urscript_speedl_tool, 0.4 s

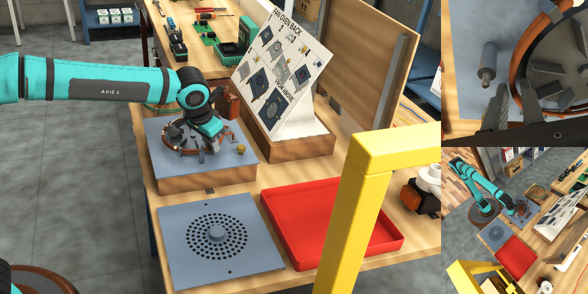R -4 704 973, 25 94 23, -67 0 74, 17. Camera 1649, 2 59 81, 100 -3 0

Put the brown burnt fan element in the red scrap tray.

speedl(in_tool([0.001, 0.001, 0.000, 0.00, 0.00, 0.00]), a=5)
rq_move(255)
